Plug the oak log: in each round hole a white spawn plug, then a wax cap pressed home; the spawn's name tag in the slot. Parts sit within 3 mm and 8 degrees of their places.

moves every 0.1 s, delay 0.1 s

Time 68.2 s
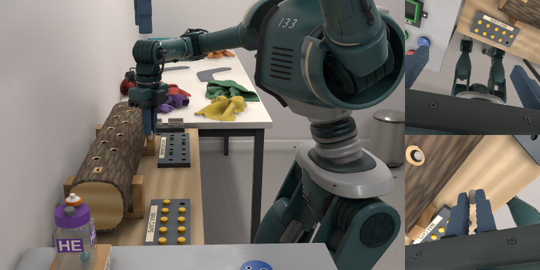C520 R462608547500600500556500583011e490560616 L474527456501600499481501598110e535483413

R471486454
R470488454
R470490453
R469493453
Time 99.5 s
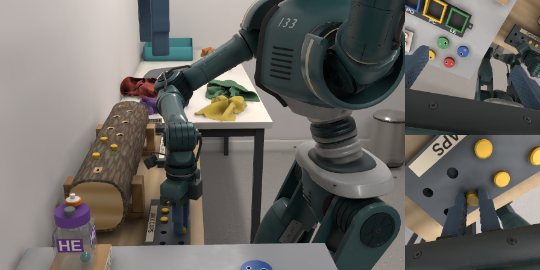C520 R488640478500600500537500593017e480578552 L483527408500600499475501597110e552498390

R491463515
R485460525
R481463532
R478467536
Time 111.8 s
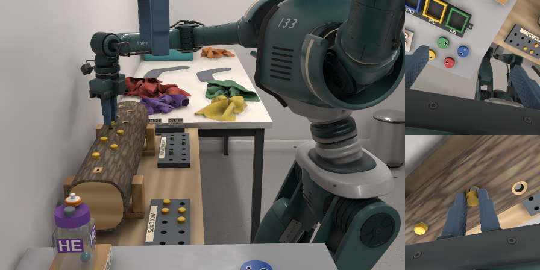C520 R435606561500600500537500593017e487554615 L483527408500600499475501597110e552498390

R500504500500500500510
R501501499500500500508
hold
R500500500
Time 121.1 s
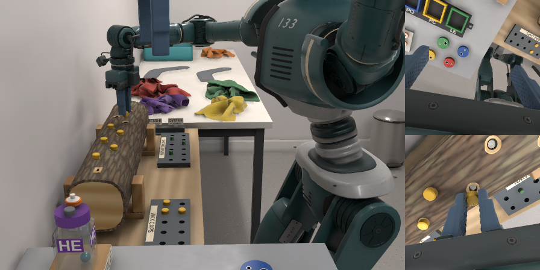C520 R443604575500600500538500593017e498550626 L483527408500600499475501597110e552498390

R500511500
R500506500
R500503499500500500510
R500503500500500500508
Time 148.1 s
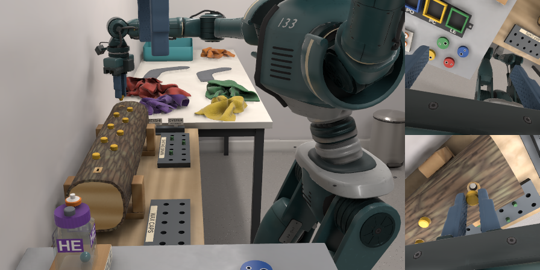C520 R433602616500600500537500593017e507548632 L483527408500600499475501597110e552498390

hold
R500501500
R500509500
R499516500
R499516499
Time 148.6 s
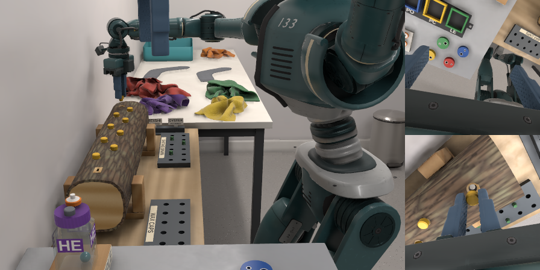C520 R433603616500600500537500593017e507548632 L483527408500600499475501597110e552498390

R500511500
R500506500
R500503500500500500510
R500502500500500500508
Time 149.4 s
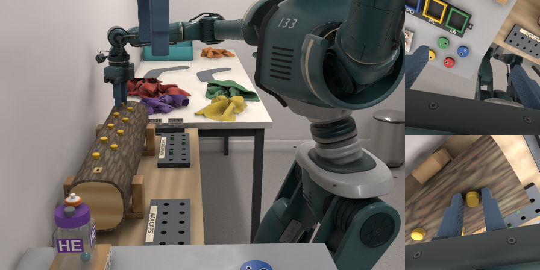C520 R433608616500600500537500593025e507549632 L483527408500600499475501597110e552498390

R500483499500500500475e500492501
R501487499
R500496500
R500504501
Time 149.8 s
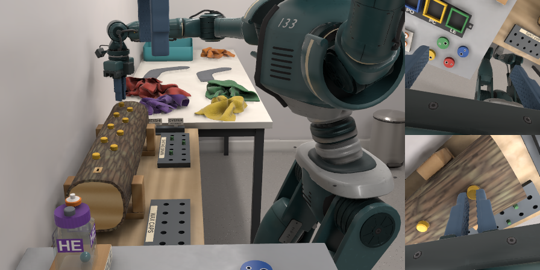C520 R433603616500600500537500593007e507547632 L483527408500600499475501597110e552498390

R500507500
R500510500
R500512500
R500514500
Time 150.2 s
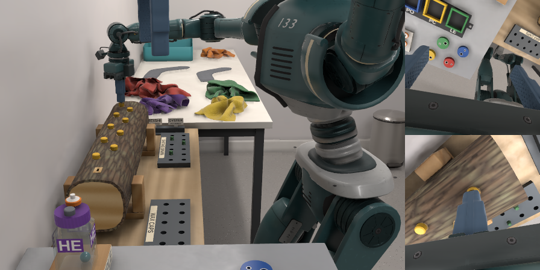C520 R433606616500600500537500593000e507548632 L483527408500600499475501597110e552498390

R500517500
R500518500
hold
hold
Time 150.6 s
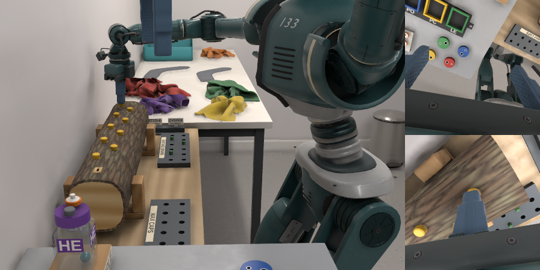C520 R433606616498600500538501593000e507548632 L484527407500600500475500597110e552498390

hold
R500499500
R502482500
R513469498
R527467496
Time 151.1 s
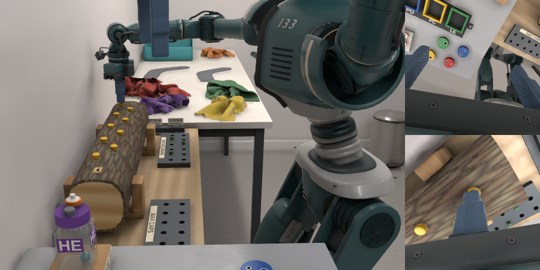C520 R433604616500600500537500593000e507547632 L483527408501600499475501597110e552498390

R538479496
R541490496
R534497496
R524499496
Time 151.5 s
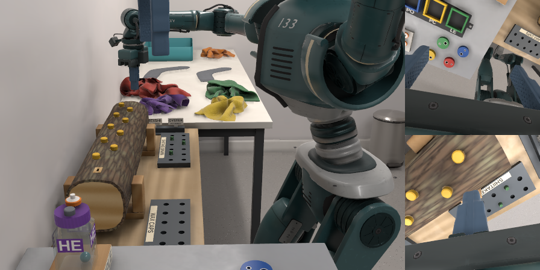C520 R447594615499600500537500593000e519543638 L483527408500600499475501597110e552498390

R512500498
hold
hold
hold
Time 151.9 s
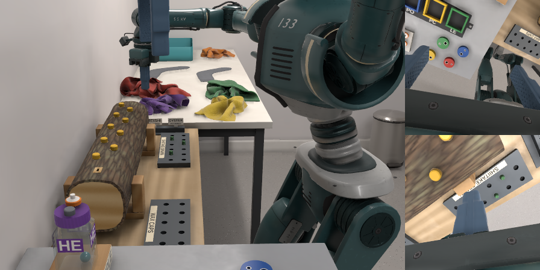C520 R454594614500600500537500593000e524541640 L483527408500600499475501597110e552498390

hold
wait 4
B499499500
B499496501
R500501501 B499491503
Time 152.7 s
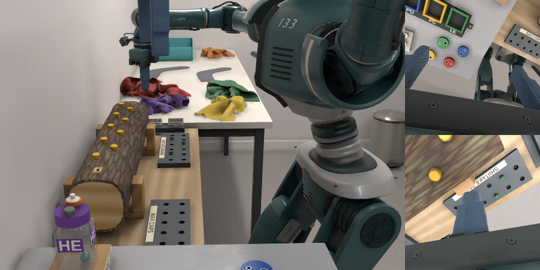C520 R454594614500600500537500593000e524542640 L483527408500600500475501597110e552498390

B498486505
B497481507
B496477508
B496473509
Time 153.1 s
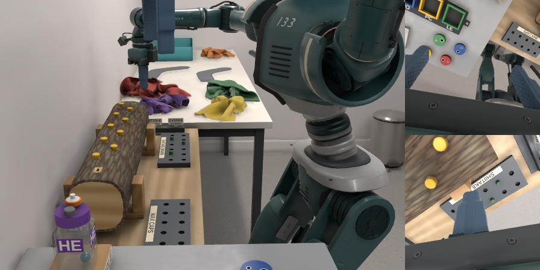C520 R452594619500600500536500593000e522542645 L485527413500600500473500596110e553498395

B496470510
B496467511
R500500500 B495465512
B494464513
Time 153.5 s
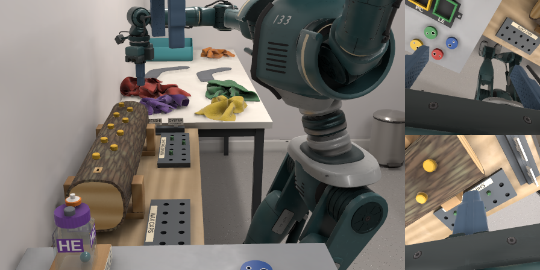C520 R448594628500600500533500594000e518542656 L487527424500600500471501596110e556498408

B494462513
B495462513
B495462513
B495462513
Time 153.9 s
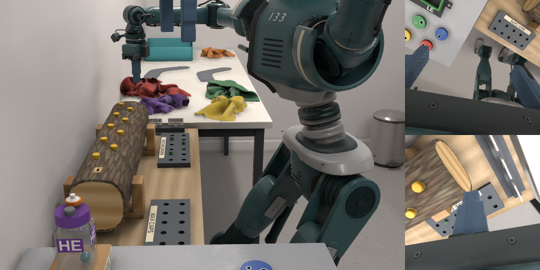C520 R443594640500600500529500596000e512542670 L490527437500600499467501594110e559498423

B495463513
B495465512
B495468511
B495471510
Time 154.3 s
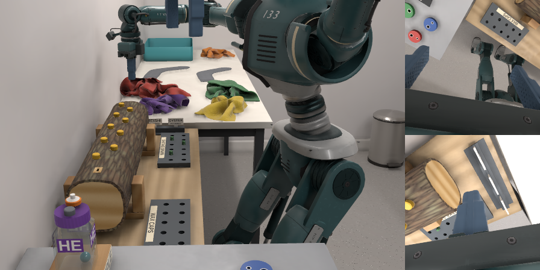C520 R437594650500600500526500597000e505542683 L491527450500600499463501593110e562498438

B496475509
B497479507
B498483506
B498487504
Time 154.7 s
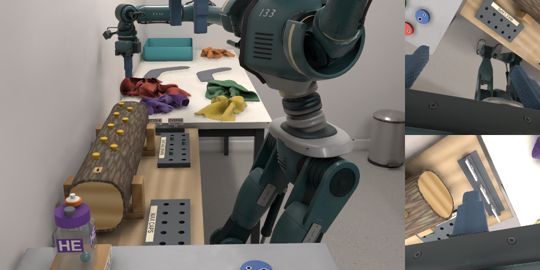C520 R434594657500600500523500597000e500542693 L493527458500600499461501592110e563498449

B499492503
hold
hold
hold
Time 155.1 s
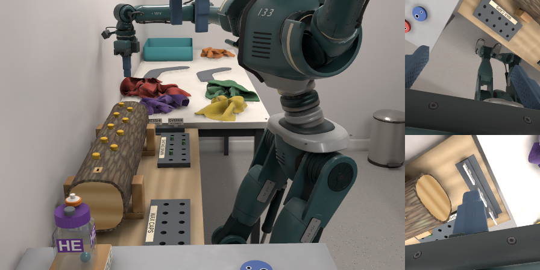C520 R432594659500600500523500597000e498542696 L493527460500600499460501592110e564498453

hold
hold
hold
hold
R502508497500496500540
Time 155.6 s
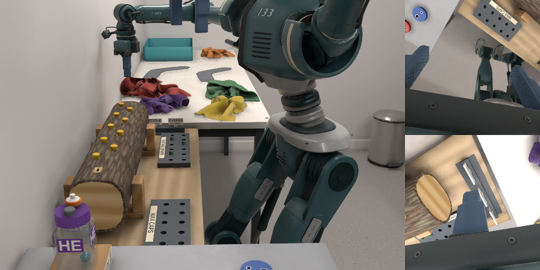C520 R432594659500600500523500597000e498542696 L493527460500600499460501592110e564498453

R503519493500491500540
R504532491500489500540
R503541491500489500540
R503547493500489500540
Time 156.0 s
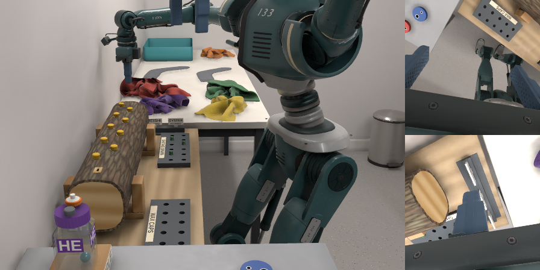C520 R433602657500600500513500599000e498542696 L493527460500600499460501592110e564498453

R502546495500489500540
R502536496500491500540
R501524498500494501538
R500511499500497501500
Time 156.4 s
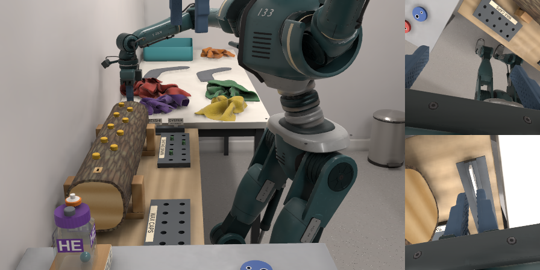C520 R435620654501600500498500600017e495545694 L493527460500600499460501592110e564498453

hold
R500500501
hold
R500501500500500500478
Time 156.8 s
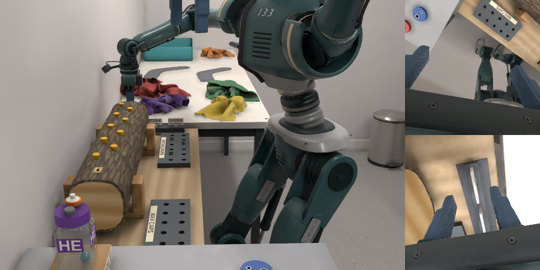C520 R435623654500600500495500600046e495546694 L493527460500600500460501592110e564498453

R502508501500501500500
R503516502
R503520502500501500500
R502520501500501500500
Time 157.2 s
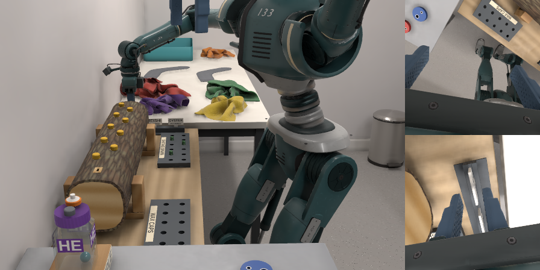C520 R435626655500600500496500600024e495546694 L493527460500600500460501592110e564498453

R501518500
R500516500500501500488
R499510500
R499505500
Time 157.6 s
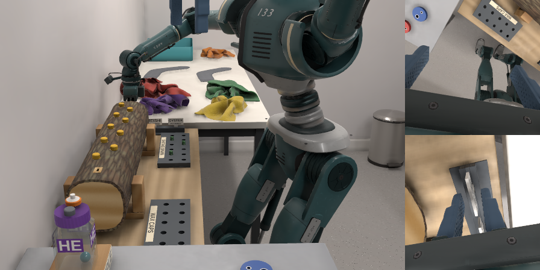C520 R436634655500600500497500600022e493549693 L493527460500600500460501592110e564498453

hold
hold
R501500500500500500488
hold
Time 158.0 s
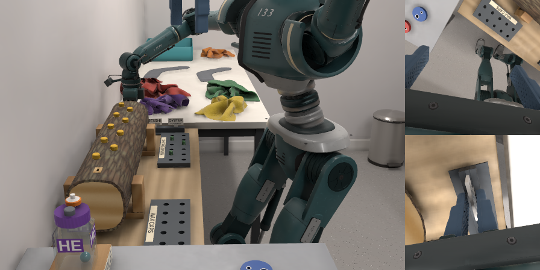C520 R436635655500600500497500600012e493549693 L493527460500600499460501592110e564498453

hold
hold
R500498500
R500490500
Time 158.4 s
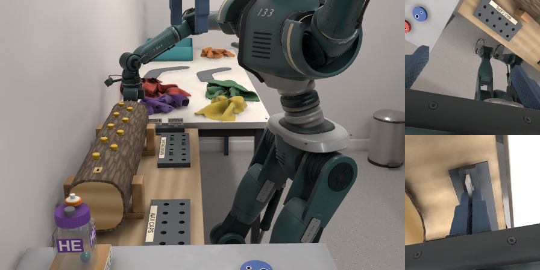C520 R436635655500600500497500600003e493549693 L493527460500600499460501592110e564498453

R500480500
R500472500
R500467499500501500500
R500459491500507500500
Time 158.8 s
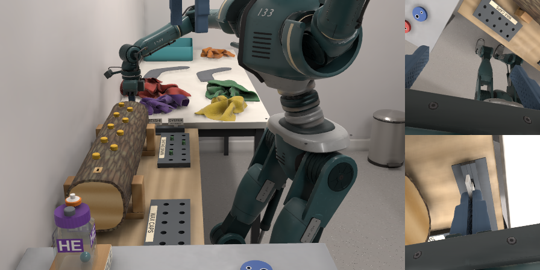C520 R436626655500600500497500600003e495547694 L493527460500600499460501592110e564498453

R501452481500513499500
R501451472500516499500
R501455465500517500500
R501461459500517500500
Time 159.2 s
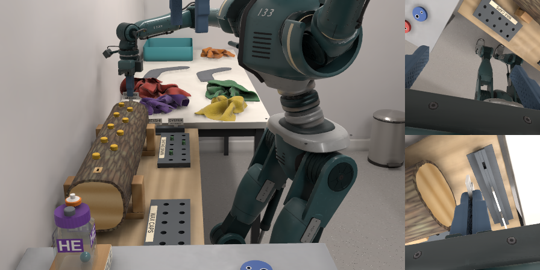C520 R436607646500600500516500599003e495545694 L493527460500600499460501592110e564498453

R502465455500517500500e473502483
R502473450500517499500e469501479
R502480447499517500500
R502490444499517500500
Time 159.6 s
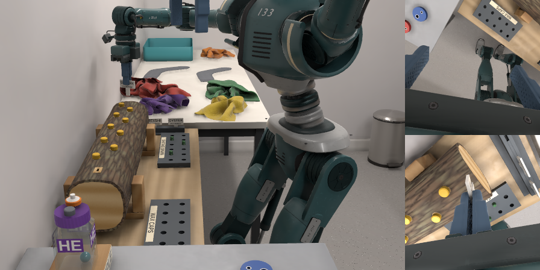C520 R437593627500600501540500592003e484546687 L493527460500600499460501592110e564498453

R502497443499518500500
R501500442500518500500
R501500442500517500500
R502500442499517500500
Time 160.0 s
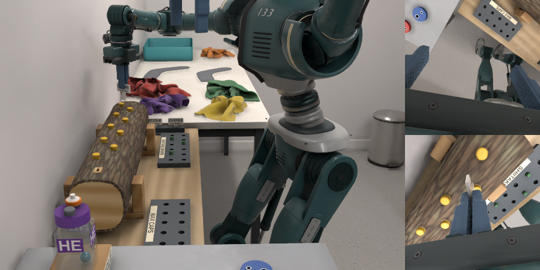C520 R438591603500600501561500579003e470548672 L493527460500600499460501592110e564498453

R502500442499517500500
R501500442499517500500
R501500442499517500500
R502500443499518500500
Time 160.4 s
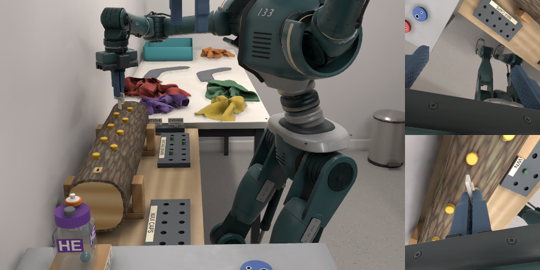C520 R438591578500600500579500562003e459551652 L493527460500600499460501592110e564498453

R502500443500517500500
R502500442500517500500
R502500442499517501500
R502500443499517501500
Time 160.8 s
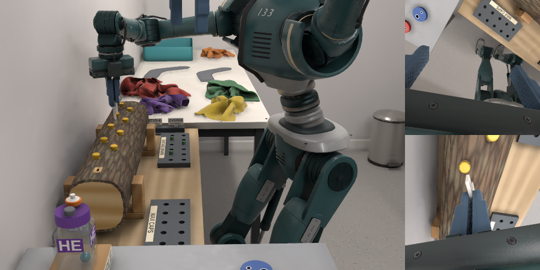C520 R439591554501600501592499540003e454551628 L493527460500600499460501592110e564498453

R501500443499517500500
R501500445499517500500
R501500449499516501500
R501500463500513501500
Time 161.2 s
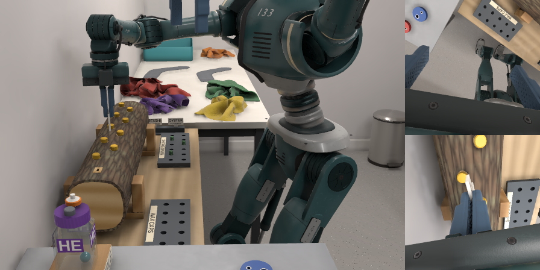C520 R440592530501600500599499516003e457548605 L493527460500600499460501592110e564498453

R500500478500510500500
R499500490499506500500
hold
hold
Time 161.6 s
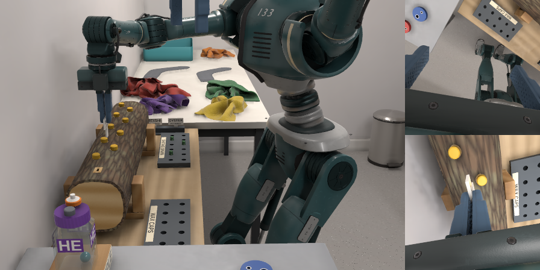C520 R440592521500600500600500503003e461547593 L493527460500600499460501592110e564498453

hold
B500502500
B502507500
B504513500
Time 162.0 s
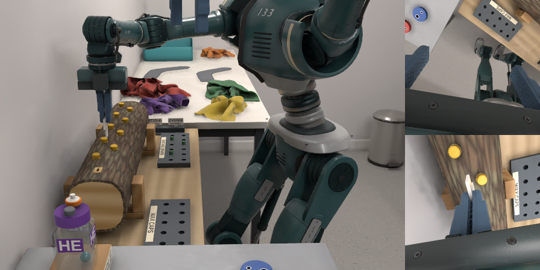C520 R441592521500600500600500504003e461547593 L493527460500600499460501592110e564498453

B506520500
B507526499
B508531499
B509534500
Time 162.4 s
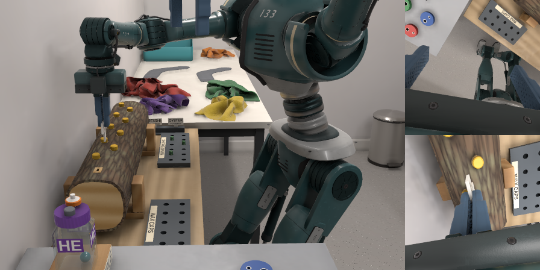C520 R441592512500600500600500503003e462547585 L493527450500600499461501592110e564498445

B510535500
B510534499
B509532499
B507528500
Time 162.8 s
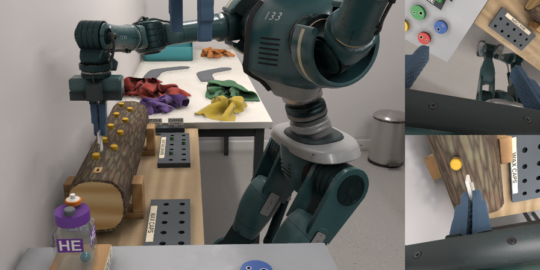C520 R442592497500600500600500503003e463547570 L494527435500600500461501592110e565498430

B506523500
B505517500
B503510500
hold
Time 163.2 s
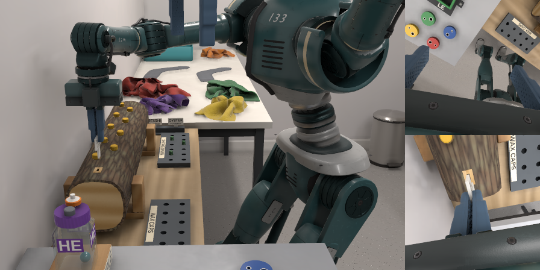C520 R443592487500600500600500503003e464547559 L495527426500600500461500592110e566498419

hold
hold
hold
hold
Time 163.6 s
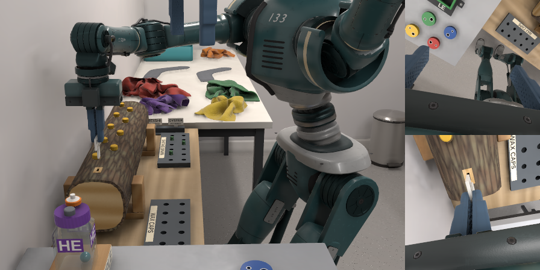C520 R443592487500600500600500503003e464547559 L495527426500600499461501592110e566498419

hold
hold
R497506503
R495513505
R496517505
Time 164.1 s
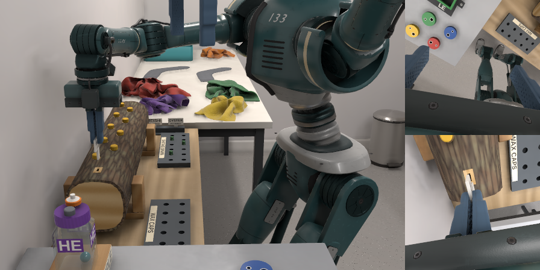C520 R442593488500600500600500503003e463547559 L495527426500600500461501592110e566498419

R498516502
R500513500
R500510500
R500509500
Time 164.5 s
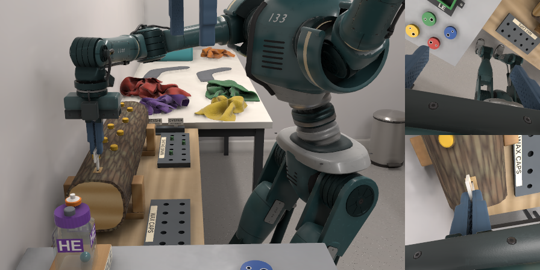C520 R441599489500600500600500503003e463550560 L495527426500600499461501592110e566498419

R500510500
R500509500
R500507500
hold
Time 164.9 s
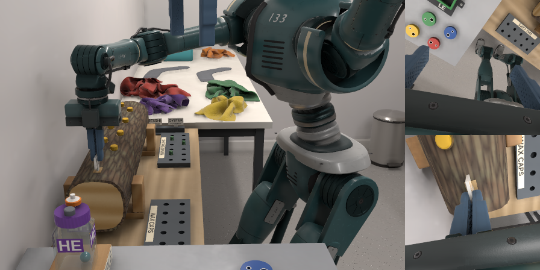C520 R441603489500600500600500503003e463552560 L495527426500600499461501592110e566498419

hold
hold
R500500500500500500517
hold
hold
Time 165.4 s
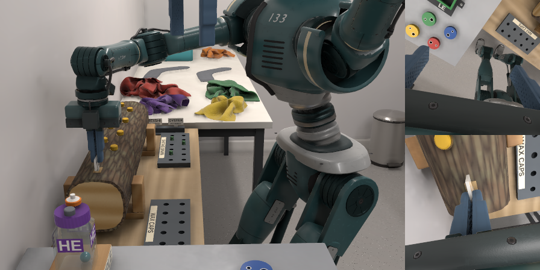C520 R441604489500600500600500503004e464553560 L495527426500600499461501592110e566498419

hold
hold
hold
R500493500500500500514
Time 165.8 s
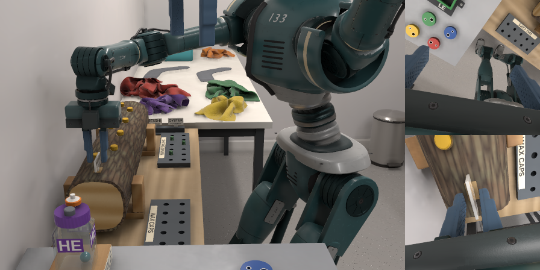C520 R441604489500600500600500503020e464553560 L495527426500600499461501592110e566498419

R500481500
R503466500500500500540
R508455500500500500540
R520454501500500500540
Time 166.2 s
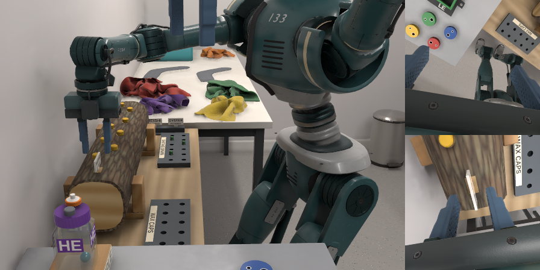C520 R442596489500600500600500503041e463549560 L495527426500600500461501592110e566498419

R534462501500500500540
R539476502500500500540e496483506
R532489502500500500540e497482507 Le501498500
R520498501500500500533e499487504
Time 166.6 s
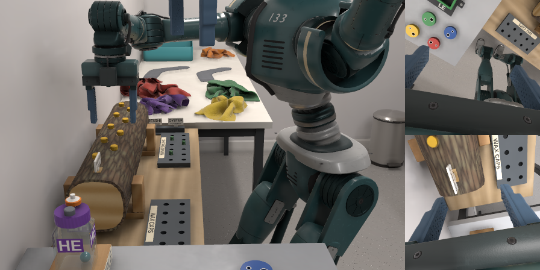C520 R454580489500600500600500503077e462541562 L495527426500600500461501592110e566498418

R509501500e500495501 Le499502500
hold
R500499500500500499500
hold
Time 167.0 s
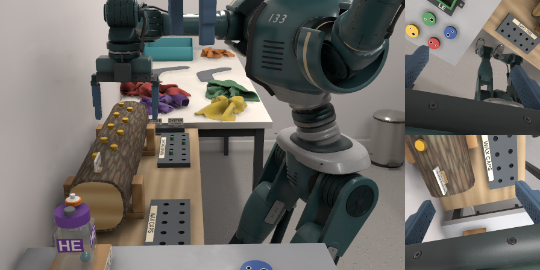C520 R459579489499600499600501503110e461537564 L495527426500600499461501592110e566498419

hold
hold
hold
hold
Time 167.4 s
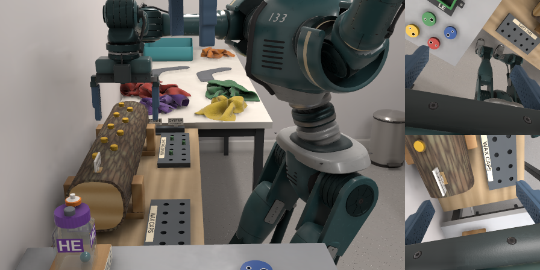C520 R459580490500600500600500503110e461538564 L495527426500600500461501592110e566498418

hold
hold
hold
hold
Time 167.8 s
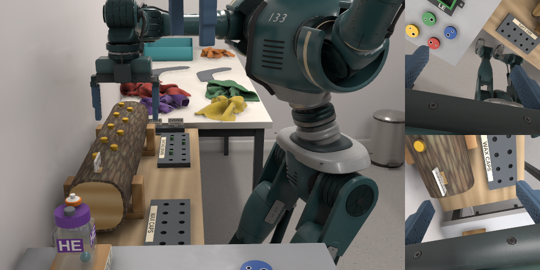C520 R459580490500600500600500503110e461538564 L495527426500600500461501592110e566498418

hold
hold
hold
hold
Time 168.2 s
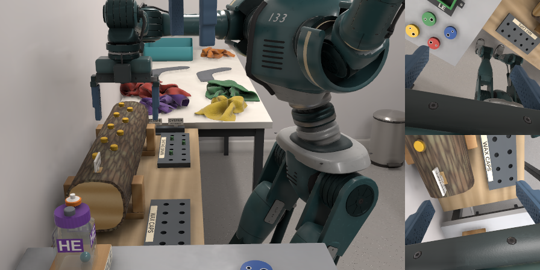C520 R459580490500600500600500503110e461538564 L495527426500600499461501592110e566498418

done
